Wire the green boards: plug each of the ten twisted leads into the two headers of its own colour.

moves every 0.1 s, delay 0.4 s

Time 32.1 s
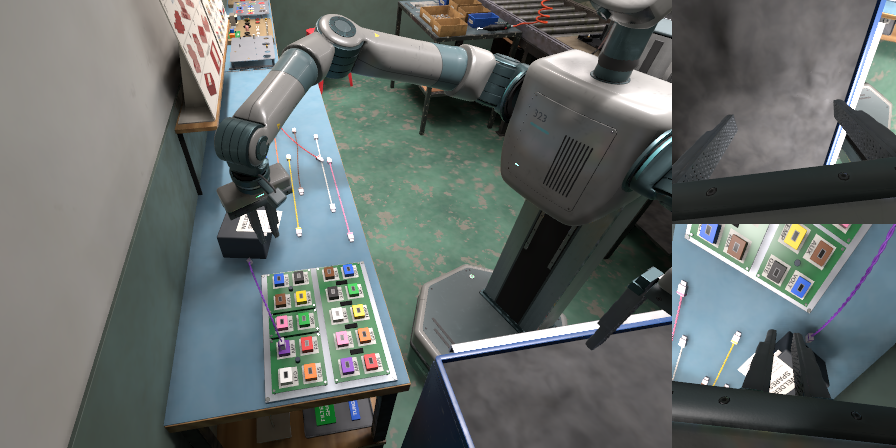C544 R462653398501599516413509451021e501576462 L590619297500600500455500589128e666578273

B514496500
hold
hold
R503497501
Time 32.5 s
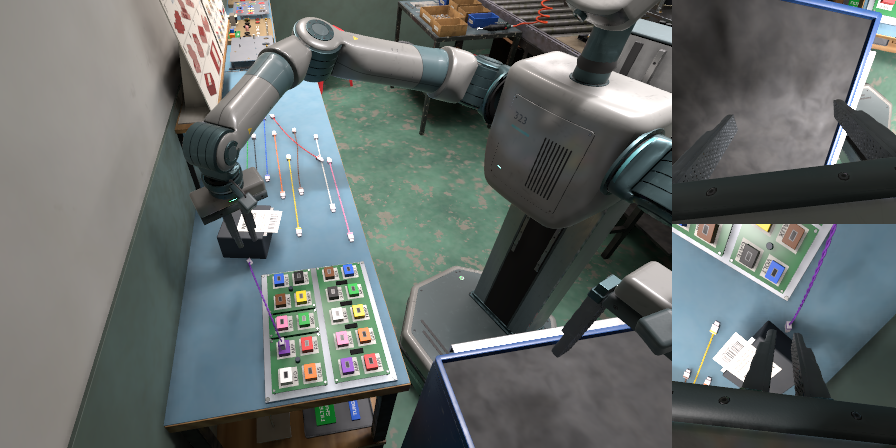C544 R447655395502599516414510451021e488576459 L575620295501600500455500589128e653577271

hold
hold
hold
hold
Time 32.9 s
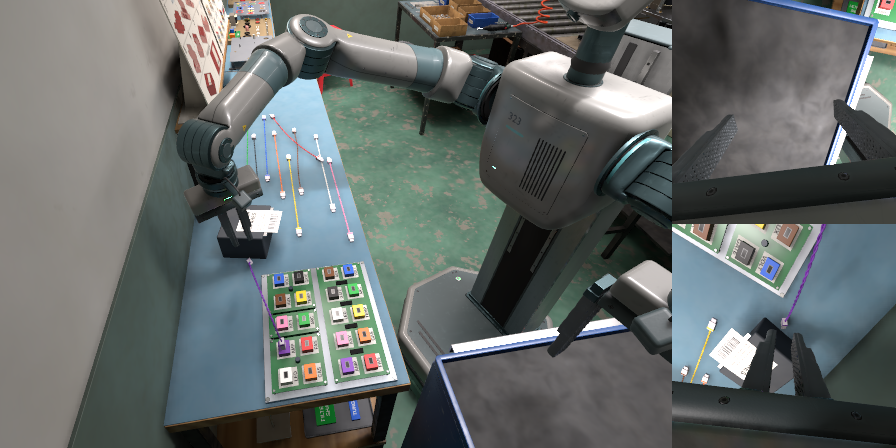C544 R449652395501599516414509451021e488575459 L577619295499600500455500589128e654578270

hold
hold
hold
hold
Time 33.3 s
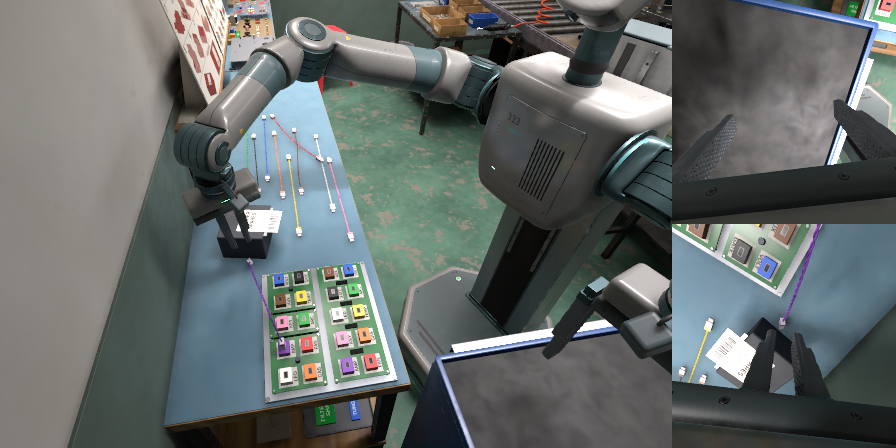C544 R448654395501599516413509451021e488576459 L575619295500600500455500589128e653578270

hold
R501503502
R501509503
R501519505501501499500
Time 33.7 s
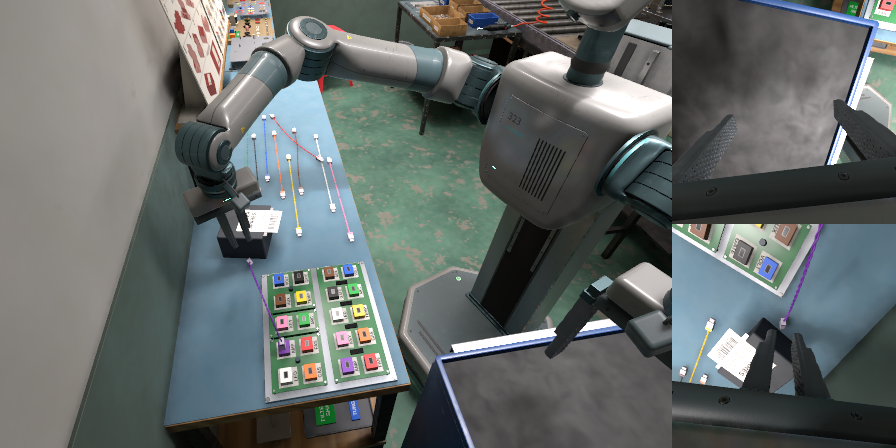C544 R448654395501599516414509451021e488576459 L576619295500600500455500589128e653578270

R500527507502501499500
R500532508503501499500
R500534508502501499500
R501534508502501499500
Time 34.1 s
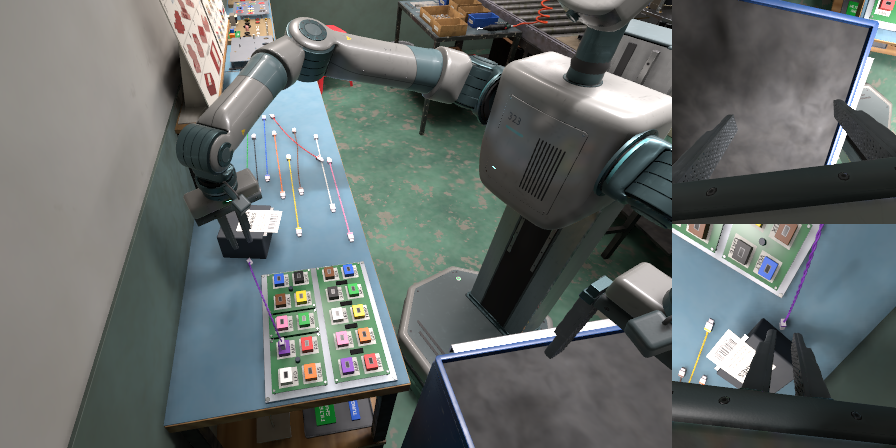C544 R448657396501599517413509451021e487577459 L576619295500600500455500589128e653578270

R501532508502501499500
R501527507
R501521505
R501514504
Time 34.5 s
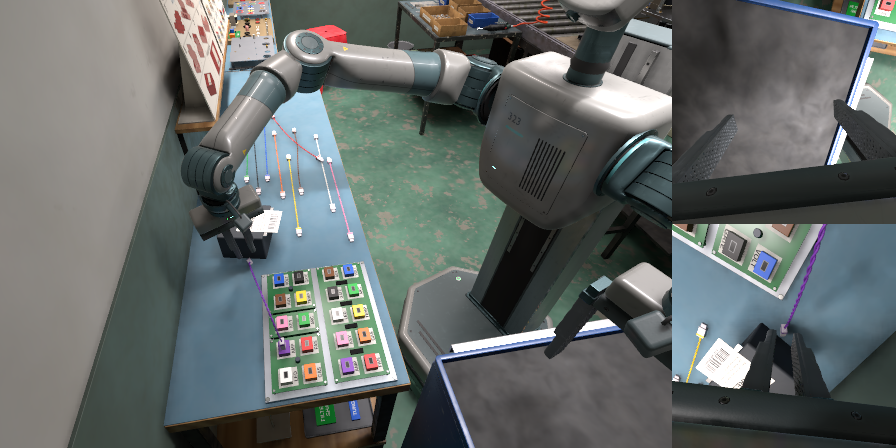C544 R448668398503598519413512452021e486584459 L576619295500600500455500589128e653578270

R501508503
hold
R501501502500500499500
hold
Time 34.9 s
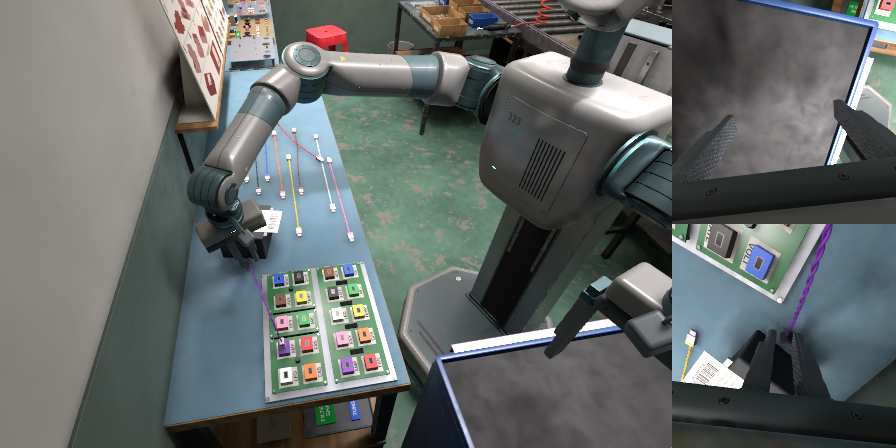C544 R448676399504598521413514453021e485588459 L576619295500600500455500589128e653578270

R500500501500500500479
hold
hold
hold
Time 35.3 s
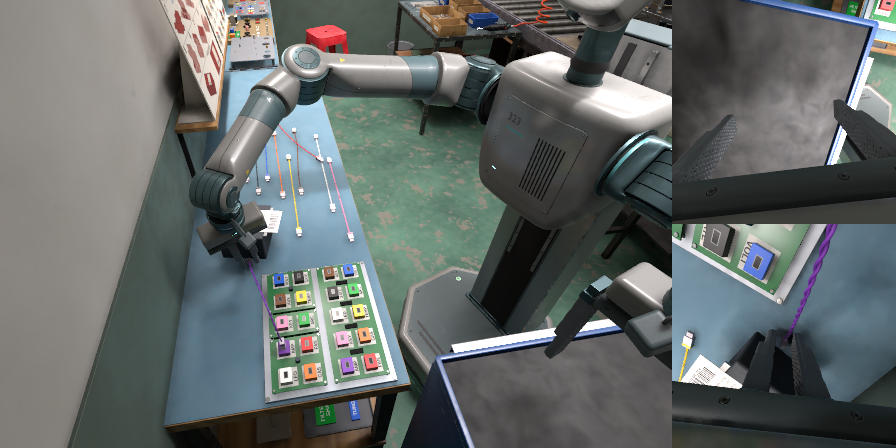C544 R449677400505598521413514453021e485589459 L576619295500600500455500589128e653578270

hold
hold
R501495501
R502490500499500500500
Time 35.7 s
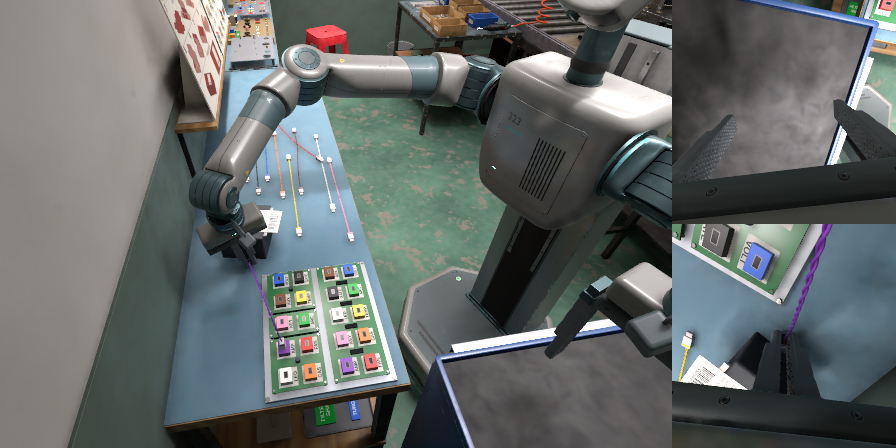C544 R448677400504598521413514453008e485589458 L576619295500600500455500589128e653578270

R507482494497501500500
R514477486494503500500
R523474473490505500500e503483505
R531475463486506501500e502483506
R538477455483507501500e502484506
R542478451481507501500
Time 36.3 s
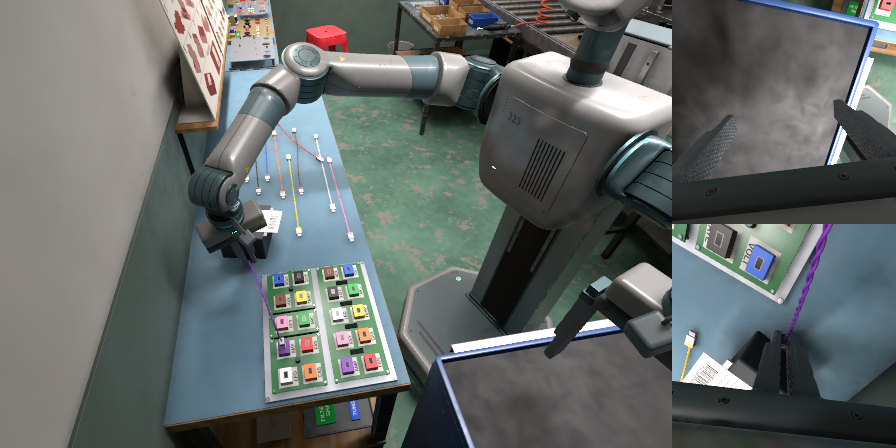C544 R449674398504598519413513453008e485586460 L576619295500600500455500589128e653578270

R544481451480508500500
R546484452480508500500
R549490455480508501500
R551494457480508501500e501494503
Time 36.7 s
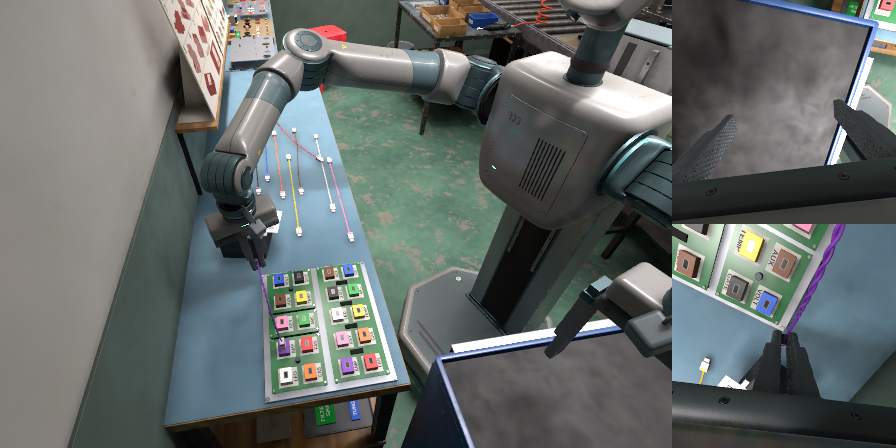C544 R460666385503600503409504458008e486580462 L576619295500600500455500589128e653577270

R552498457480508501500
R552499456481507500500
R550500454483506500500
R546500452485506500500
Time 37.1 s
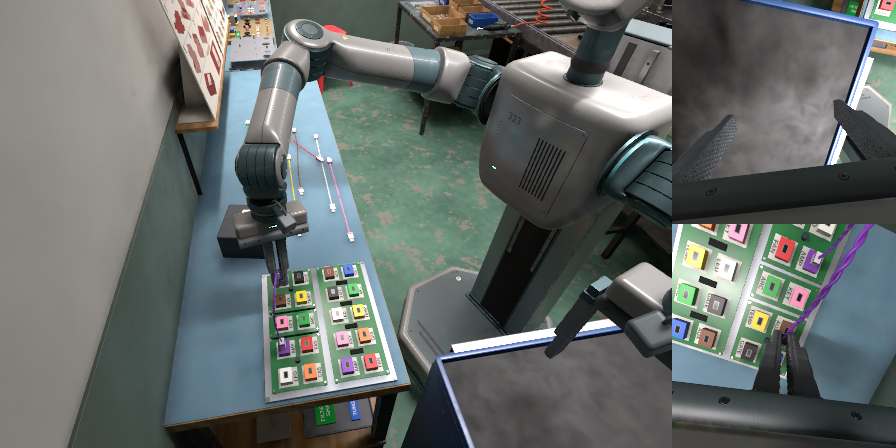C544 R475662368500598481406494467008e486577465 L576619295500600500455500589128e653577270

R541501452488505500500e509500465
R536503455489504501500
R527507463492503501500
R519511473494502500500
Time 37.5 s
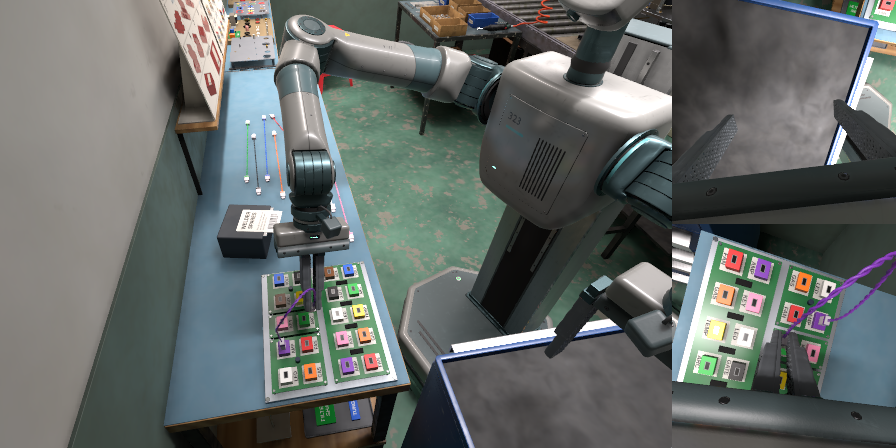C544 R491661352496592461403486478008e488576459 L576619295500600500455500589128e653577270

R510512484
R503510492498501500500
R500506497
hold
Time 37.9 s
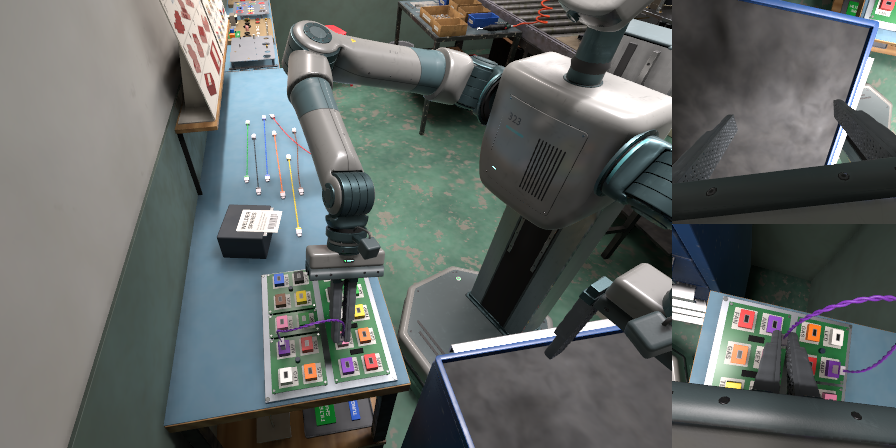C544 R503663337493587451403483484008e490577448 L576619294500600500455500589128e653577270

hold
hold
R501502502
R502504502500499500500
